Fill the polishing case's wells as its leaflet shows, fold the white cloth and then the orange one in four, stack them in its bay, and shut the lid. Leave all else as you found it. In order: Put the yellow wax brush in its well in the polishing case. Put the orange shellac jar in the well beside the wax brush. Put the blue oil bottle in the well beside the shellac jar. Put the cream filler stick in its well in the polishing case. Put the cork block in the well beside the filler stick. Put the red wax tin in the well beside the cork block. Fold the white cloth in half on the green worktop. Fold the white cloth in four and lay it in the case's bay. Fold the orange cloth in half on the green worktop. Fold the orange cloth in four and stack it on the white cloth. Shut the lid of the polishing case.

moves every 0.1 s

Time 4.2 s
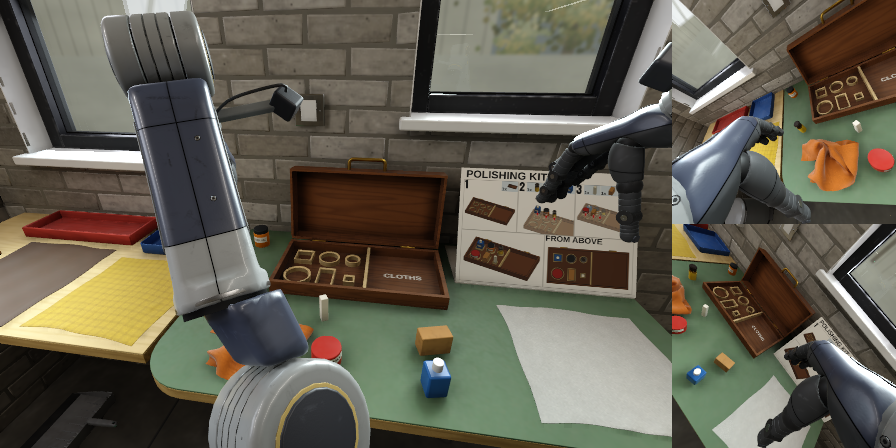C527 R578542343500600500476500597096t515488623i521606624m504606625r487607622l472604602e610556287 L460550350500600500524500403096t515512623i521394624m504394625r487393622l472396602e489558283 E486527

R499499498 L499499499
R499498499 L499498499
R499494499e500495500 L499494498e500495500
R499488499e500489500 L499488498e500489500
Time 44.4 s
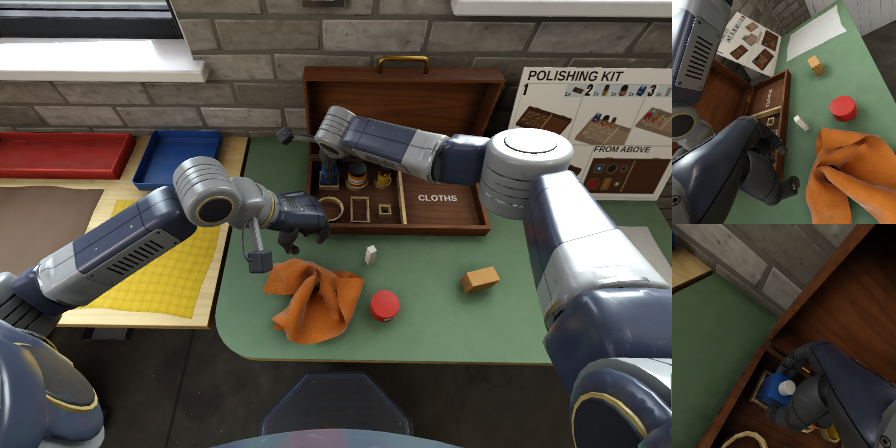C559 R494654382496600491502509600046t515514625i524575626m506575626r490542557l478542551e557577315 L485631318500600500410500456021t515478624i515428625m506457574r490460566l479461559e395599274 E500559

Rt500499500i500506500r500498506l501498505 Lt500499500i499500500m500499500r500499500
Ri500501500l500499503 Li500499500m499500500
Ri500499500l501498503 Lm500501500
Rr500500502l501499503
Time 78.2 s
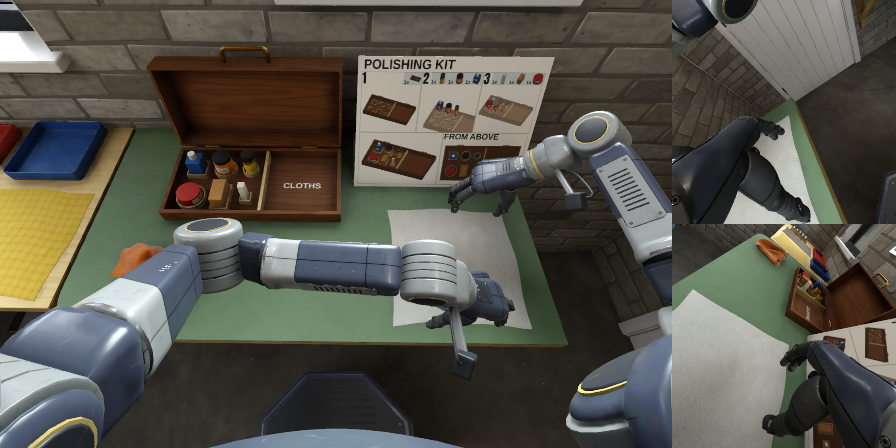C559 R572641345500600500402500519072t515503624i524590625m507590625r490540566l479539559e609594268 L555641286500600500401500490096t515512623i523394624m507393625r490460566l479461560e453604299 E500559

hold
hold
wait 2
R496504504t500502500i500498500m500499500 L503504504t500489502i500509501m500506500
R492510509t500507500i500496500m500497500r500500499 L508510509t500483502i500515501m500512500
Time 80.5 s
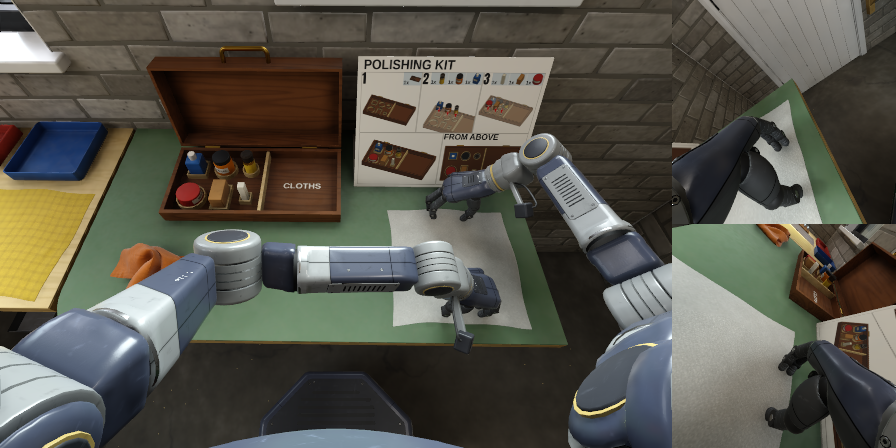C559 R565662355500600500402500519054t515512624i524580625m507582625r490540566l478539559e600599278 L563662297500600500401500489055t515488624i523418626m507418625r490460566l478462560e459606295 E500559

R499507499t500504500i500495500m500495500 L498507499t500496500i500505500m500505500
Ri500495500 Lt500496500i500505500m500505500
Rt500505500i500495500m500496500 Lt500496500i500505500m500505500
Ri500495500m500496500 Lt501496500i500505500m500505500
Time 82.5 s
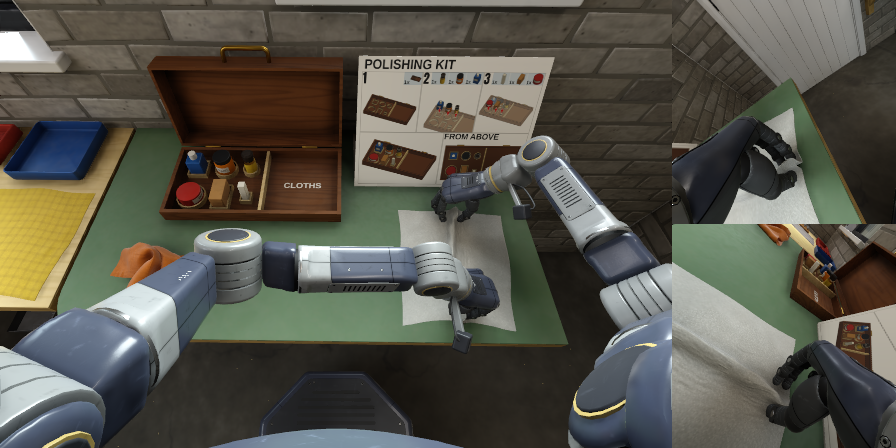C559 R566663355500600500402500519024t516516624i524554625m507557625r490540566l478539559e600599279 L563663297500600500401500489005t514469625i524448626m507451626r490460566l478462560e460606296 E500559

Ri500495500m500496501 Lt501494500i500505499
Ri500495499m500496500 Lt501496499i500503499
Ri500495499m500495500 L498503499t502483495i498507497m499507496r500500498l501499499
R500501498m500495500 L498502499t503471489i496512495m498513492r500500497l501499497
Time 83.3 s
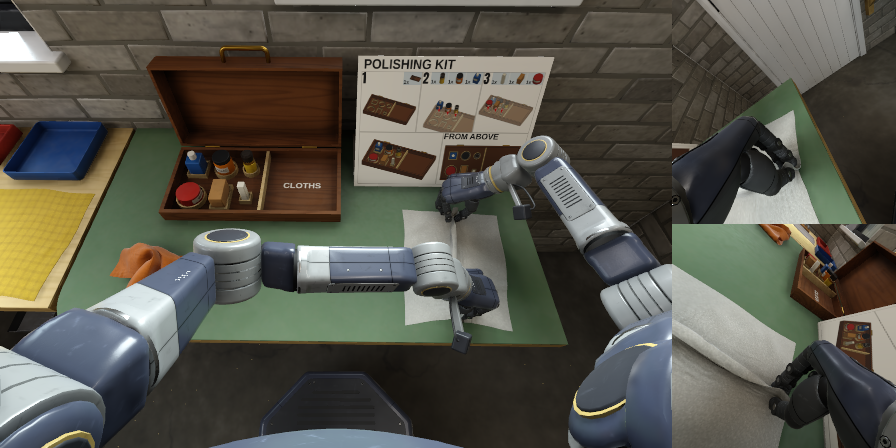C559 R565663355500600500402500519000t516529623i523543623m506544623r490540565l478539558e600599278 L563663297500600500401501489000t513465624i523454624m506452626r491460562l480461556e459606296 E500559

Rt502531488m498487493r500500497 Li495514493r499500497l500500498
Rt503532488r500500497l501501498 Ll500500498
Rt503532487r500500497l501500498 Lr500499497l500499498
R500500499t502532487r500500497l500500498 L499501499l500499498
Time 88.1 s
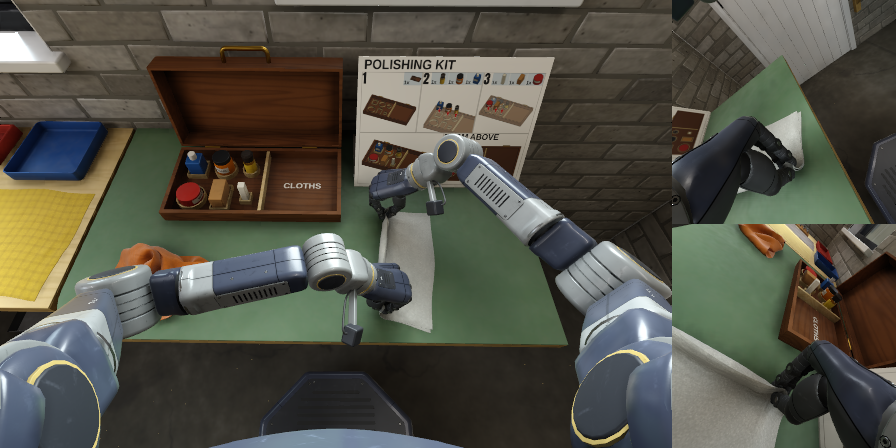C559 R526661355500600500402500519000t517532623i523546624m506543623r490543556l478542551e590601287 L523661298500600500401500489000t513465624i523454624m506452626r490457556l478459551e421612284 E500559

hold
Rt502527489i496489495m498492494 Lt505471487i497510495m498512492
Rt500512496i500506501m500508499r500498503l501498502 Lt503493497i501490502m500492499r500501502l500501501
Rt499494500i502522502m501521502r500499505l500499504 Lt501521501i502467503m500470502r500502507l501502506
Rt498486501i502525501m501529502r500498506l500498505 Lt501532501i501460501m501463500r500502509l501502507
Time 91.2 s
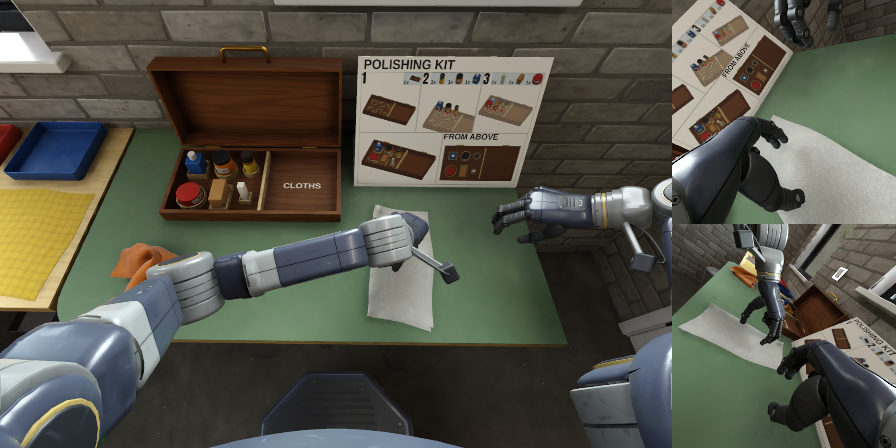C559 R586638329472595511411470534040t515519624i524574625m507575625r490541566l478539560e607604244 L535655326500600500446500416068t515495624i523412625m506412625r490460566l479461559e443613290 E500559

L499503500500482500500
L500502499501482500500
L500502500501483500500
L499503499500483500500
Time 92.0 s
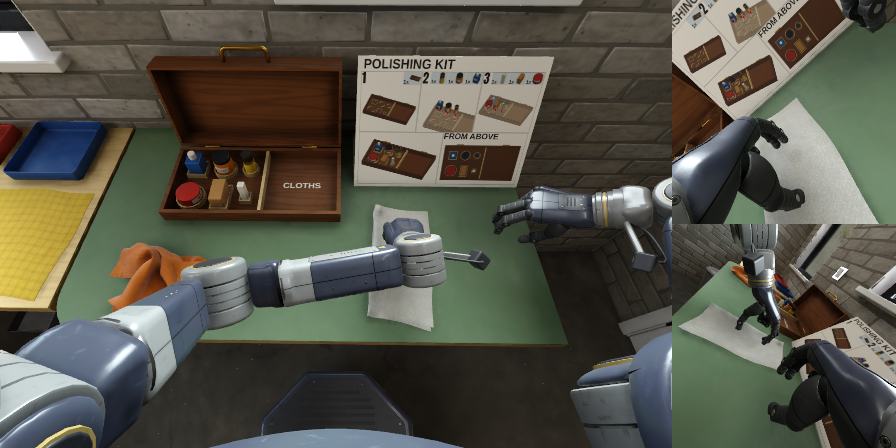C559 R586638329473596511410471534040t515519624i524574625m507575625r490541566l478539560e607603245 L535657327500600500493500400068t515495624i523412625m506412625r490460566l479461559e454613289 E500559

L499501499500494500500
hold
hold
L497504498500505500500t500495500i500504500m500504500
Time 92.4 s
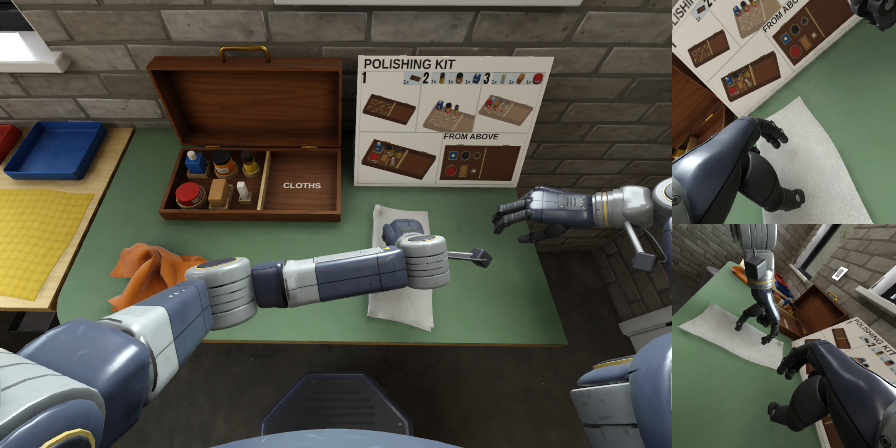C559 R586638329473596511410471533040t515519624i524574625m507575625r490541566l478539560e607603245 L535658327500600500496500400068t515494624i523412625m506412625r490460566l479461559e456613288 E500559

L495508497500510500500t500494500i500505500m500505500
L494512497500508500500t500494500i500505500m500505500
L496513498t500495500i500505500m500505500
L498509499t500496500i500505500m500505500
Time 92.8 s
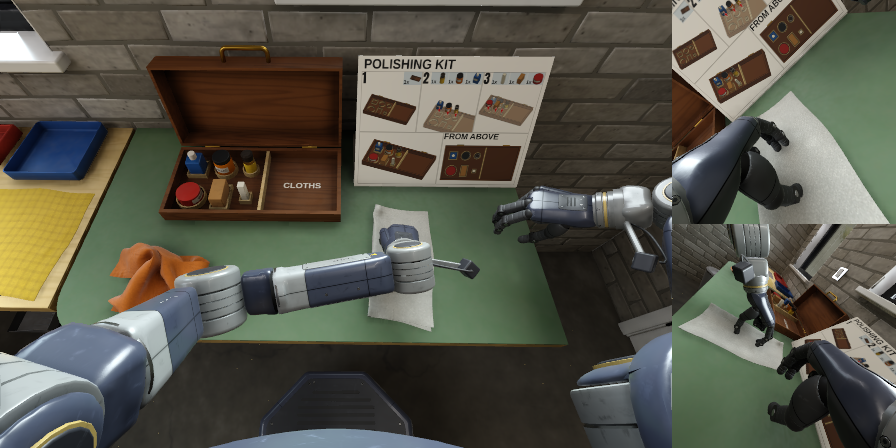C559 R586638329473596511410471533040t515519624i524574625m507575625r490541566l478539560e608603245 L534663326500600500487500401054t515488624i523418625m506419625r490460566l479461559e452615286 E500559

Lt500496500i500505500m500505500
Lt500496500i500505500m500505500
Lt500496500i500505500m500505500
Lt500495500i500505500m500505500
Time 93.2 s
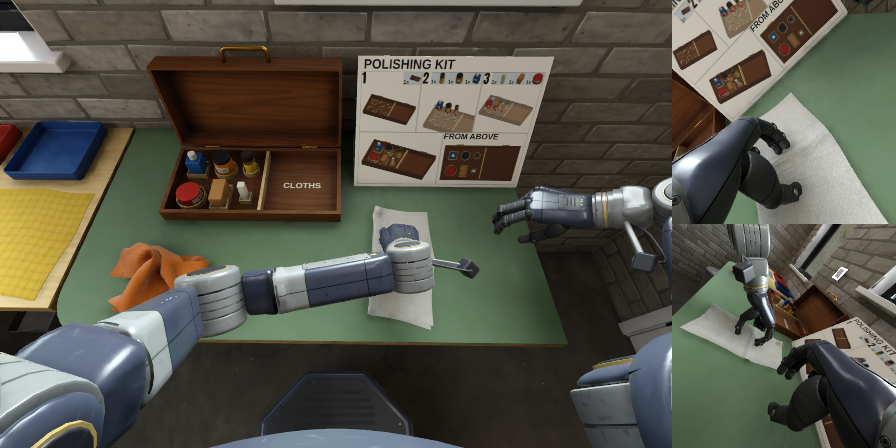C559 R586638329473596511410471533040t515519624i524574625m507575625r490541566l478539560e607603245 L534663326501600500487500401047t515486624i523423625m506424625r490460566l479461559e452615286 E500559

Li500505500m500505500
Lt500495500i500505500m500504500
Li500505500m500505500
Lt500495500i500505500m500504500
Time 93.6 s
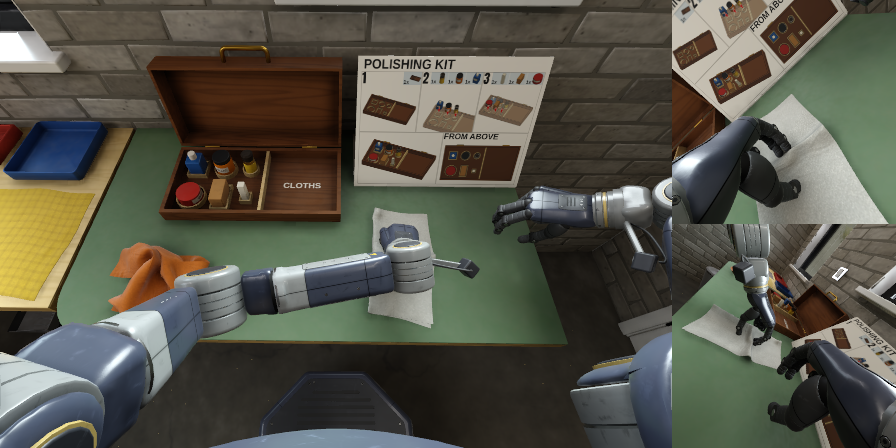C559 R586638329473596511410471533040t515519624i524574625m507575625r490541566l478539560e607603245 L534663326501600500487500401039t515483624i523428625m506429625r490460566l479461559e452615286 E500559

Lt500495500i500505500m500505500
Lt500495500i500505500m500505500
Lt500495500i500505500m500505500
Lt500494500i500505500m500505500
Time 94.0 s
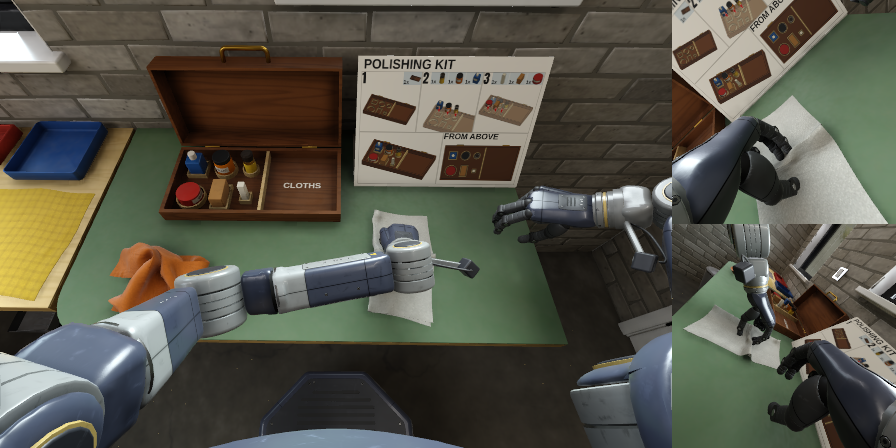C559 R586638329473596511410471533040t515519624i524574625m507575625r490541566l478539560e607603245 L534663326501600500487500401030t515479625i523433626m506435625r490460566l479461559e452615286 E500559

Lt500494500i500505500m500505500
Lt501494500i500506500m500505500
Lt501493500i500506500m500505500
Lt501493500i500506500m500505500
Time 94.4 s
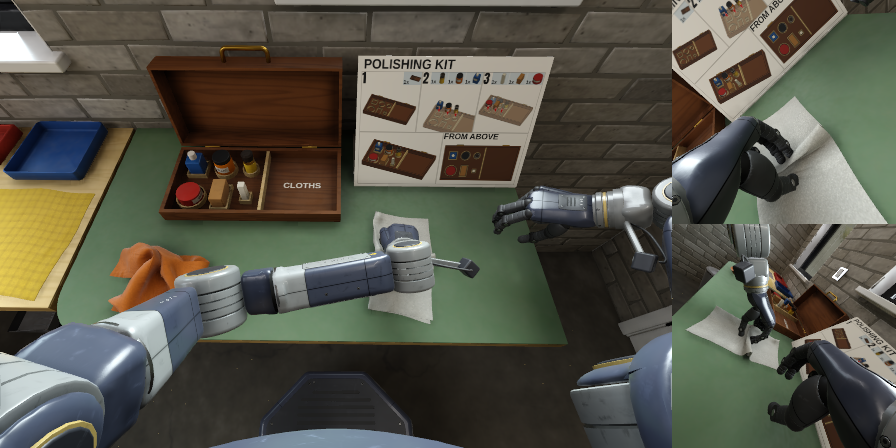C559 R586638329473596511410471533040t515519624i524574625m507575625r490541566l478539560e607603245 L534663326501600500487500401018t515474625i524440626m506441625r490460566l479461559e452615287 E500559

L498502498t500493500i500506500m500505500
Lt500492500i500506500m500505500
Lt500492500i500507500m500505500
Lt500491499i500507499m500506500
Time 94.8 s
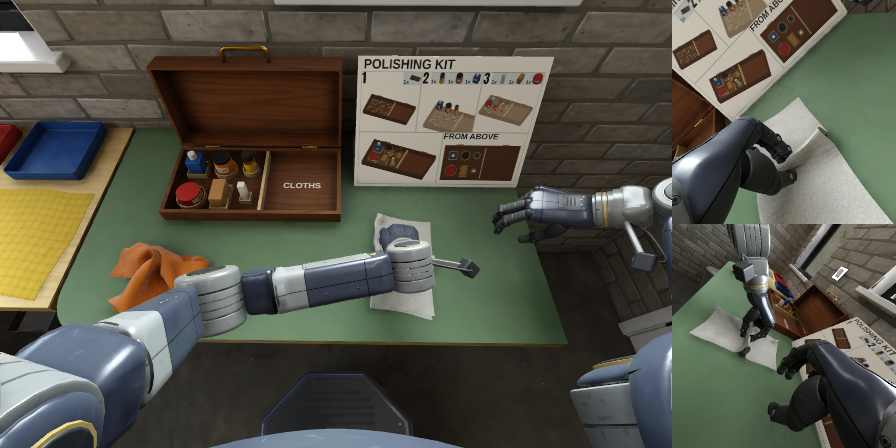C559 R586638329473596511410471534040t515519624i524574625m507575625r490541566l478539560e607603245 L534662326500600500487500401005t515467626i524447626m506447626r490460566l479461559e452615286 E500559

L499502499t500491499i500507498m500506500
Lt500494499m500506499
Lt502483494i498508497m499506496r500500499l500500499
L498502499t503469488i495513495m498512493r500500497l500500497
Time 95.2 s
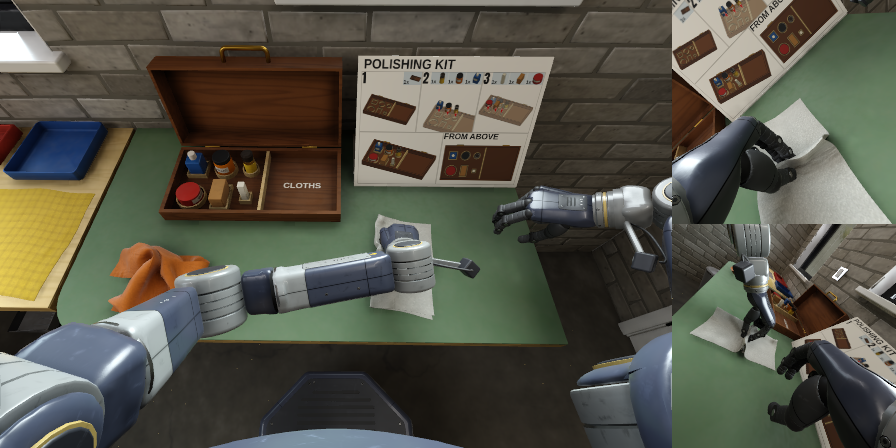C559 R586638329473596511410471534040t515519624i524574625m507575625r490541566l478539560e607603245 L534662326500600500487500401001t515466625i525450625m507449626r490460565l478461559e452615286 E500559

Lt505460481i493518492m498517489l501500497
Lr500500497
Lr500500497l501499498
Ll501499498
L499499498m499517490r500500497l500500498
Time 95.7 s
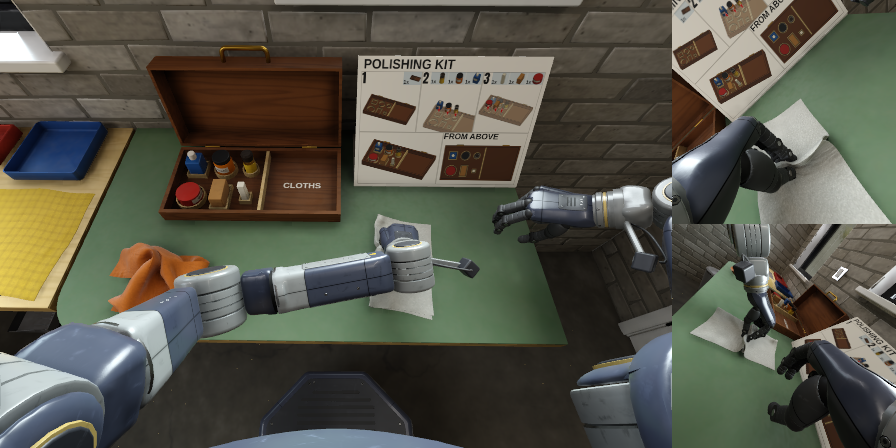C559 R586638329473596511410471534040t515519624i524574625m507575625r490541566l478539560e607603245 L534662326500600500487500401000t514465625i525451625m505450626r490460561l479460555e452615286 E500559

L499491498l500500498
L499480499r500499497l500500498
L498469500l500499498e501492510
L497462500r500499498e502490513
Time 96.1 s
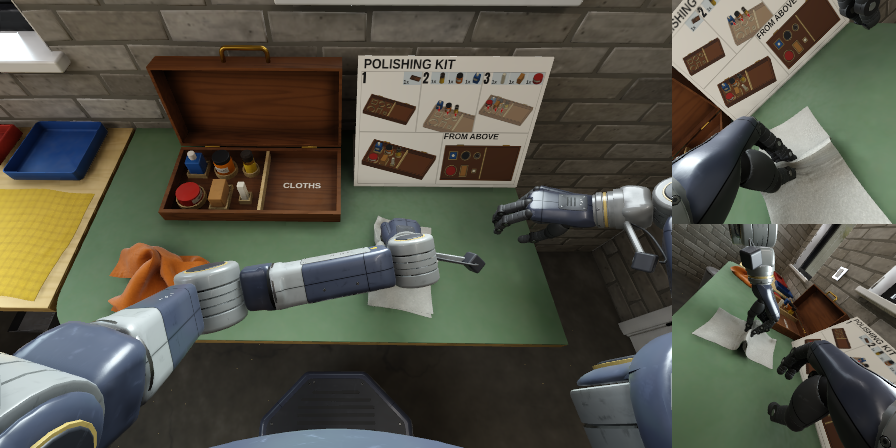C559 R586638329473596511410471534040t515519624i524574625m507575625r490541566l478539560e607603245 L534655326500600500487500401000t514465625i525451625m506450626r490459558l479460552e452614288 E500559

L495458499r500499498l500499499e502490512
L493458500l500499499e502490511
L490461501r499499499e500490511
L489467500r499498499
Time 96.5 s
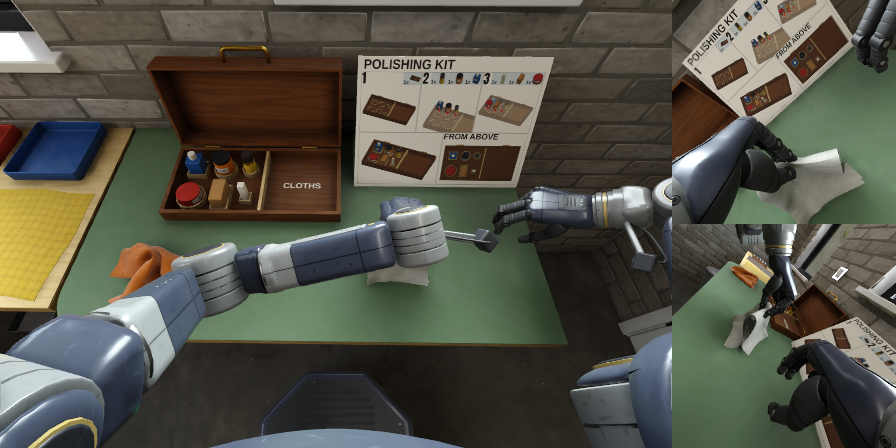C559 R586638329473596511410471533040t515519624i524574625m507575625r490541566l478539560e607603245 L531637326500600500487500401000t514465626i525451625m506450626r490458556l478458551e452610293 E500559

L490476500
L492484500
L495492500
hold
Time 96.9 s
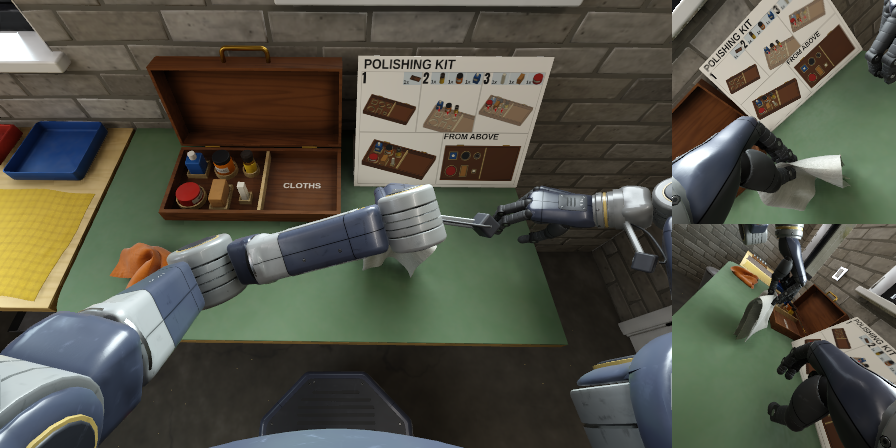C559 R586638329473596511410471534040t515519624i524574625m507575625r490541566l478539560e607603245 L528630327500600500487500401000t514465626i525451625m506450626r490457556l478458551e451608295 E500559

hold
hold
hold
hold
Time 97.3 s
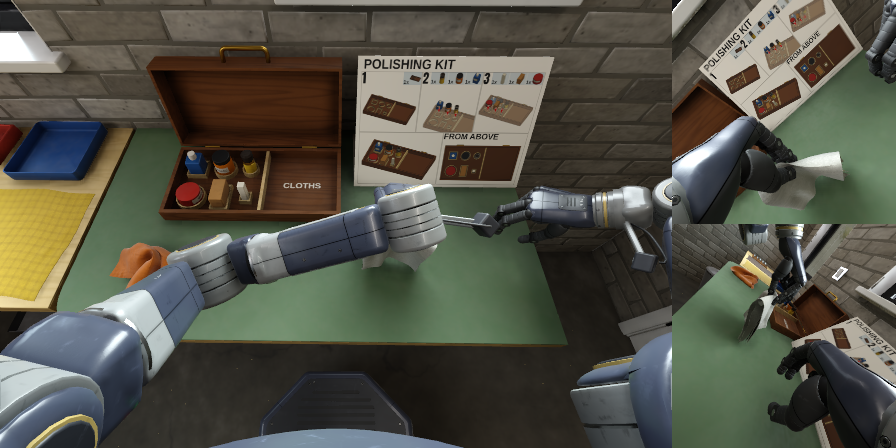C559 R586638329473596511410471534040t515519624i524574625m507575625r490541566l478539560e607603245 L528630327500600500487500401000t514465626i525451625m506450626r490457556l478458551e451608295 E500559

hold
hold
hold
hold
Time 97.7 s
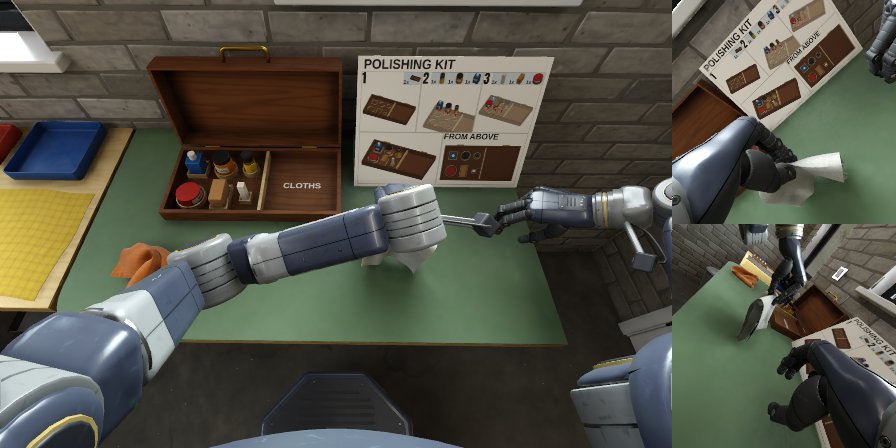C559 R586638329473596511410471534040t515519624i524574625m507575625r490541566l478539560e607603245 L528630327500600500487500401000t514465626i525451625m506450626r490457556l478458551e451608295 E500559

hold
hold
hold
hold
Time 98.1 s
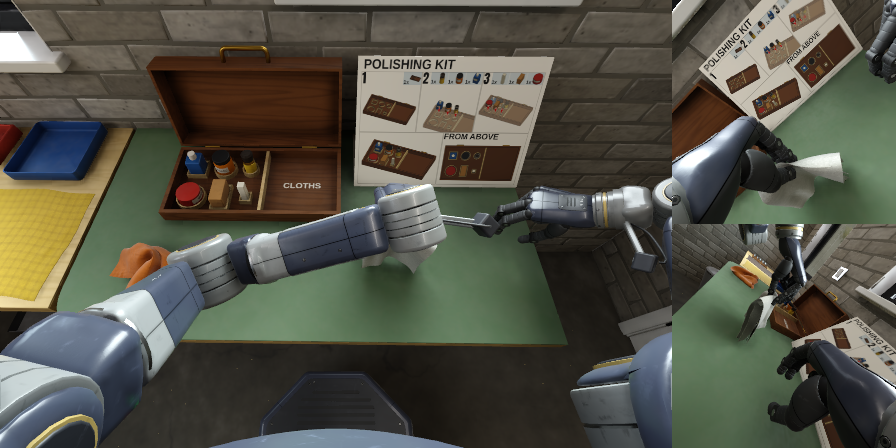C559 R586638329473596511410471534040t515519624i524574625m507575625r490541566l478539560e607603245 L528630327500600500487500401000t514465626i525451625m506450626r490457556l478458551e451608295 E500559

hold
hold
hold
hold
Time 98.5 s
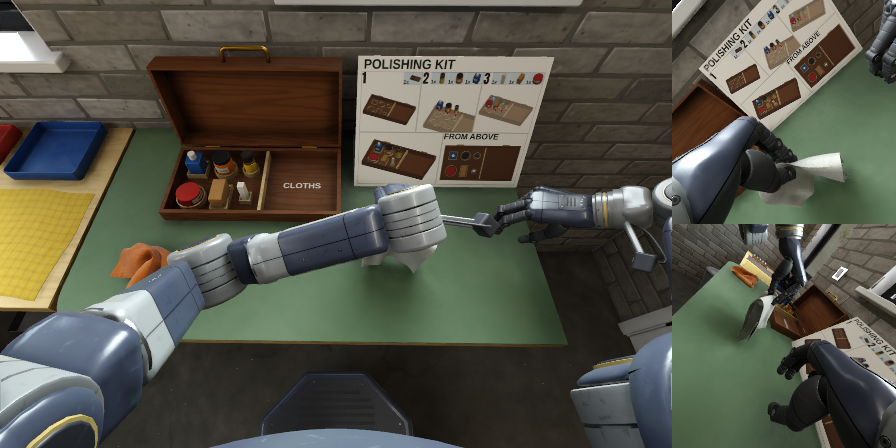C559 R586638329473596511410471534040t515519624i524574625m507575625r490541566l478539560e607603245 L528630327500600500487500401000t514465626i525451625m506450626r490457556l478458551e451608295 E500559

hold
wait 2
L491499500
L482499501
R499499499 L473499502
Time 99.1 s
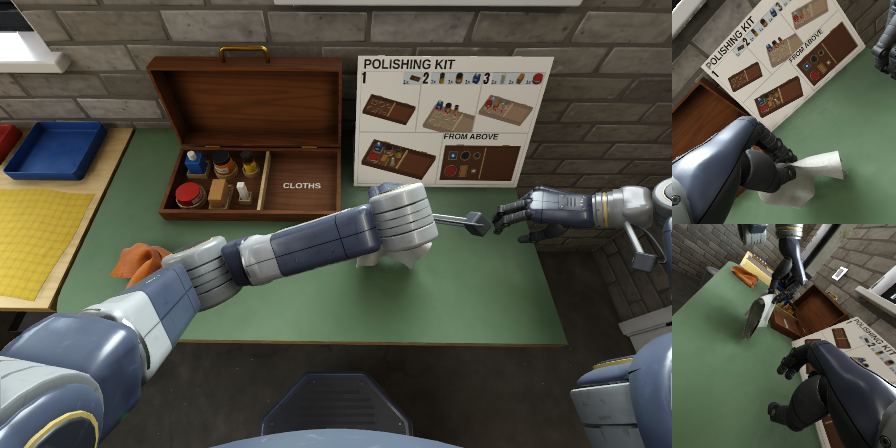C559 R586638329473596511410471534040t515519624i524574625m507575625r490541566l478539560e607603245 L524630327500600500487500401000t514465626i525451625m506450626r490457556l478458551e448610294 E500559

L467499503501501500500
L461500504e469509487
L456500504e466509484
L452499505e466510478
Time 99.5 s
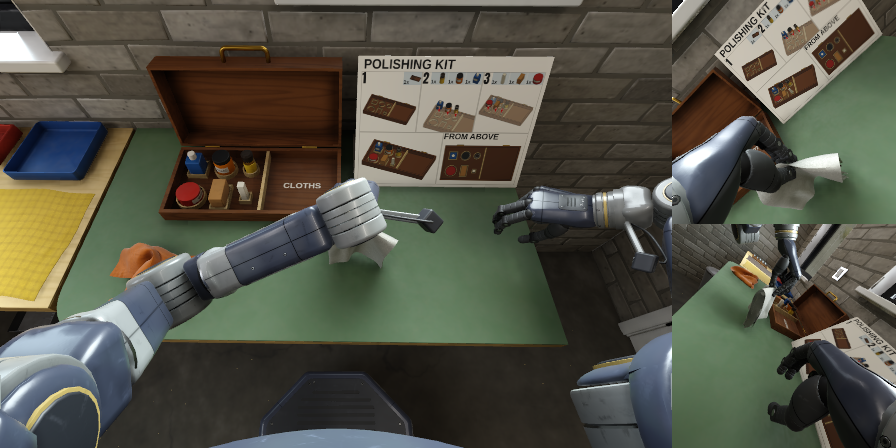C559 R586638329473596511410471533040t515519624i524574625m507575625r490541566l478539560e607603245 L508630329500600501486501401000t514465626i525451625m506450626r490457556l478458551e435614287 E500559

L451499506e469510473
L451500507500501501500e472509472
L452501510e475507473
L456502517e479503479
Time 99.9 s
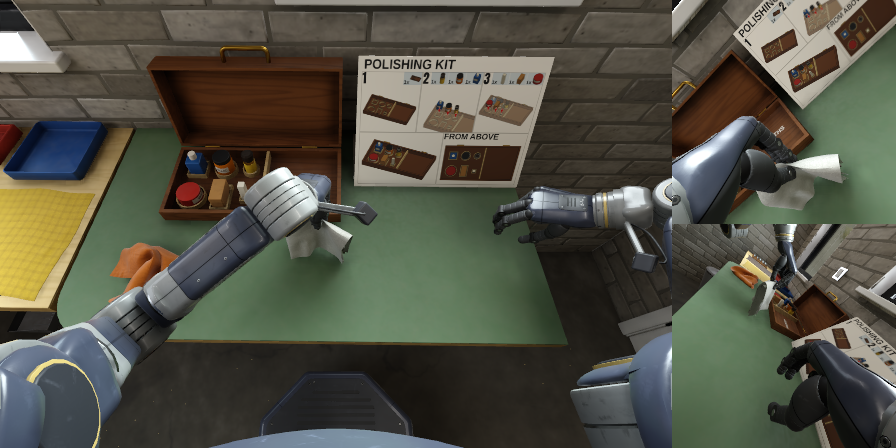C559 R586638329473596511410471533040t515519624i524574625m507575625r490541566l478539560e608603245 L487630333500600501485501401000t514465626i525451625m506450626r490457556l478458551e423618275 E500559

L462504525e483499488
L474507535e488493504
L487509543e494488518
L497511546e499486526
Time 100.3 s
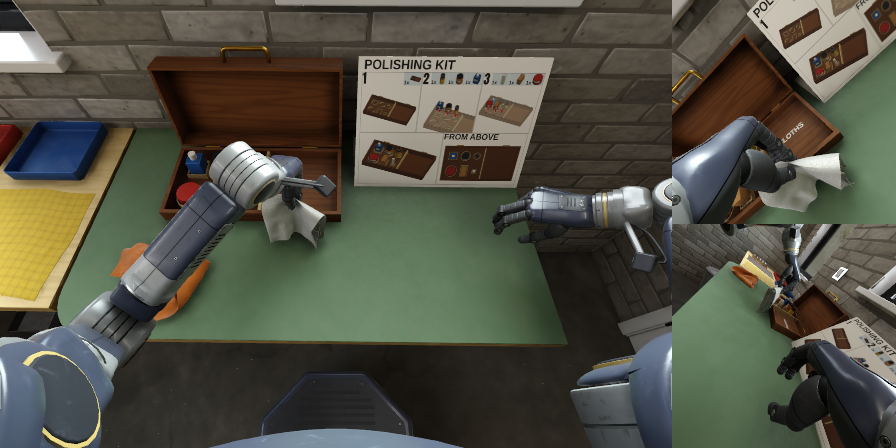C559 R586638329473596511410471533040t515519624i524574625m507575625r490541566l478539560e608603245 L476633348499600500485500401000t514465626i525451625m506450626r490457556l478458551e418616276 E500559

L500512546e502486527
L501512546e505485526
L501512546e508484526
L501516544e510485524
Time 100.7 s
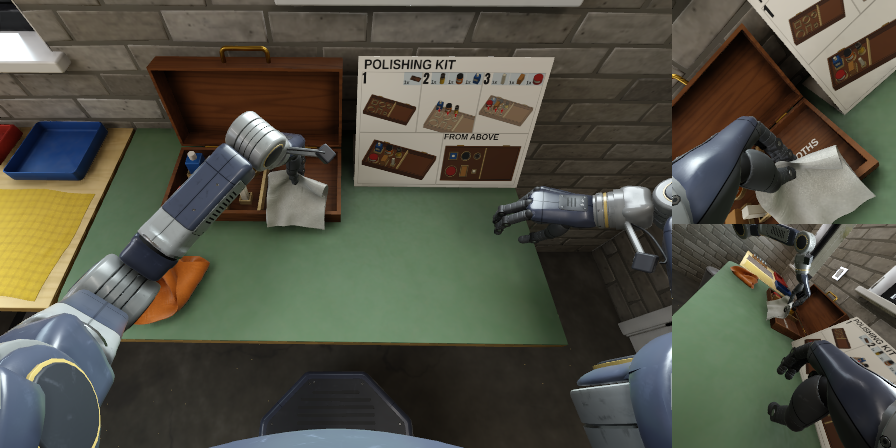C559 R586638329473596511410471534040t515519624i524574625m507575625r490541566l478539560e608603244 L476639368499600500485500401000t514465626i525451625m506450626r490457556l478458551e419609287 E500559

L501519542
L501523536
L501525529
L500525520
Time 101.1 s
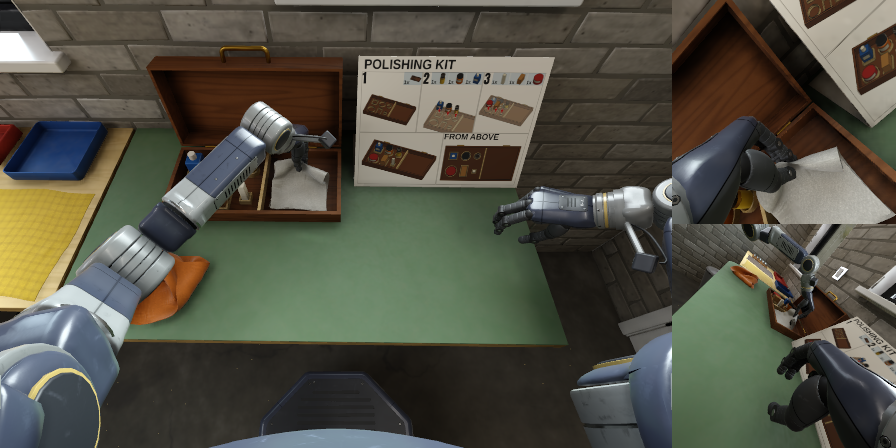C559 R586638329473596511410471534040t515519624i524574625m507575625r490541566l478539560e608603244 L476649384499600500485500401000t514465626i525451625m506450626r490457556l478458551e425604295 E500559

L500522513
L501518508
L501513505
L500507502
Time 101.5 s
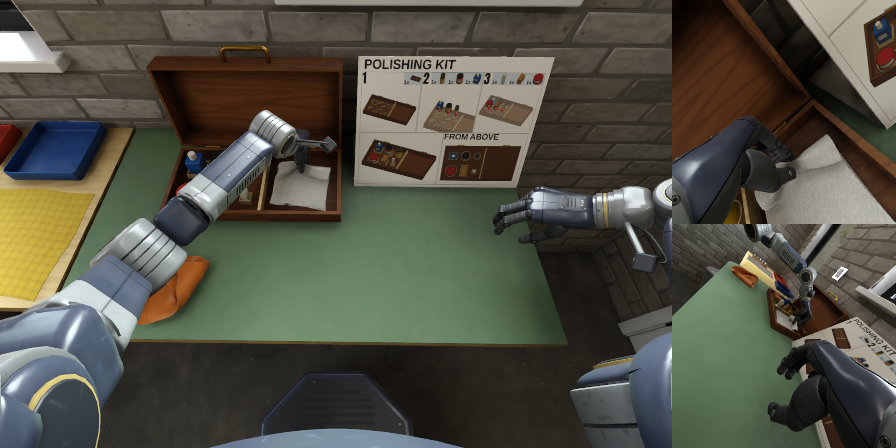C559 R586638329473596511410471534040t515519624i524574625m507575625r490541566l478539560e608603244 L476657389499600500485500401000t514465626i525451625m506450626r490457556l478458551e429604297 E500559

hold
hold
hold
hold
Rt500494500i500507500m500506500 Lt504466484i494513494m499513491r500500501
